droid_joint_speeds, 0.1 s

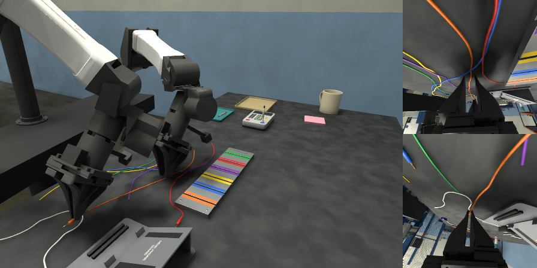R joints 15 34 98 71 124 113, 374 -280 31, -18 -63 -76, 98 -8 -17, 5. L joints 37 67 39 65 56 -73, 456 -73 14, -23 -53 -81, 92 -39 -1, 21. Camera 699 -570 361, -27 88 -40, 95 31 2

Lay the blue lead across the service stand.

[0.00, 0.00, 0.00, 0.00, 0.00, 0.00, 0.96, -0.01, 0.00, 0.01, -0.05, -0.02, 0.00, 0.80]
